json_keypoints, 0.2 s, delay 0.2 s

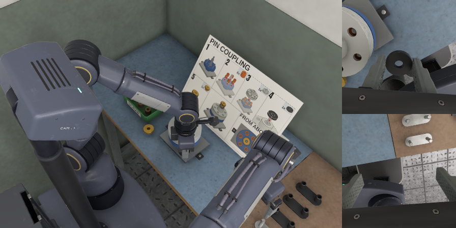R 351 -230 276, 0 0 -100, 0 -100 0, 110. L 345 50 126, 0 0 -100, -53 -85 0, 39. Base. Camera -32 -420 1133, 34 49 -80, 82 -57 0
{"right": {"points": [351.6, -230.6, 396.3, 351.3, -165.4, 276.4, 351.3, -295.4, 276.2]}, "left": {"points": [344.3, 50.8, 246.1, 328.9, 25.4, 126.2, 360.1, 75.4, 126.1]}, "base": [0.0, 0.0, 0.000]}

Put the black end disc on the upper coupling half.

{"right": {"points": [351.4, -230.3, 396.4, 351.3, -165.3, 276.4, 351.3, -295.3, 276.4]}, "left": {"points": [393.4, 115.3, 295.4, 381.4, 95.6, 175.4, 405.8, 134.9, 175.4]}, "base": [0.0, -0.1, 0.000]}
